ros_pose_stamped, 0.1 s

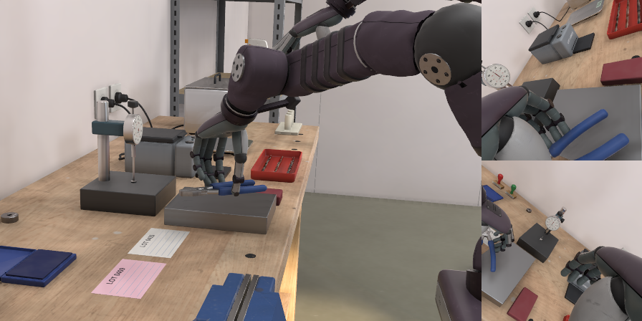R 473 -299 273, 0 0 -100, 100 0 0, 114, tips 15 -24 137, 21 109 141, 4 109 141, -13 110 136, -28 111 118. L 600 -106 91, 0 1 -100, -68 74 1, 43, tips 14 -11 140, 21 -70 141, 4 -69 141, -13 -65 136, -27 -64 121. Camera 396 955 409, 16 -96 -24, -98 -18 3
right_pose: {position: {x: 0.4726, y: -0.2988, z: 0.2732}, orientation: {x: -0.707, y: -0.707, z: 0.000, w: 0.001}}
right_gripper: {position: 0.1142}
right_thumb: {thumb_x: 0.0151, thumb_y: -0.0244, thumb_z: 0.1374}
right_index: {index_x: 0.0211, index_y: 0.1092, index_z: 0.1406}
right_middle: {middle_x: 0.0039, middle_y: 0.1095, middle_z: 0.1405}
right_ring: {ring_x: -0.0126, ring_y: 0.1100, ring_z: 0.1359}
right_little: {little_x: -0.0281, little_y: 0.1111, little_z: 0.1182}
left_pose: {position: {x: 0.6002, y: -0.1056, z: 0.0905}, orientation: {x: -0.364, y: 0.932, z: 0.004, w: 0.002}}
left_gripper: {position: 0.0434}
left_thumb: {thumb_x: 0.0143, thumb_y: -0.0107, thumb_z: 0.1398}
left_index: {index_x: 0.0211, index_y: -0.0696, index_z: 0.1410}
left_middle: {middle_x: 0.0040, middle_y: -0.0686, middle_z: 0.1409}
left_ring: {ring_x: -0.0128, ring_y: -0.0653, ring_z: 0.1357}
left_little: {little_x: -0.0271, little_y: -0.0639, little_z: 0.1207}

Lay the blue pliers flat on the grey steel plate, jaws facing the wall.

right_pose: {position: {x: 0.4727, y: -0.2988, z: 0.2731}, orientation: {x: -0.707, y: -0.707, z: 0.000, w: 0.000}}
left_pose: {position: {x: 0.6028, y: -0.1291, z: 0.0880}, orientation: {x: -0.252, y: 0.968, z: -0.002, w: 0.002}}
left_gripper: {position: 0.0285}
left_thumb: {thumb_x: 0.0151, thumb_y: -0.0510, thumb_z: 0.1289}
left_index: {index_x: 0.0194, index_y: -0.0471, index_z: 0.1331}
left_middle: {middle_x: 0.0039, middle_y: -0.0541, middle_z: 0.1360}
left_ring: {ring_x: -0.0126, ring_y: -0.0611, ring_z: 0.1343}
left_little: {little_x: -0.0272, little_y: -0.0638, little_z: 0.1207}
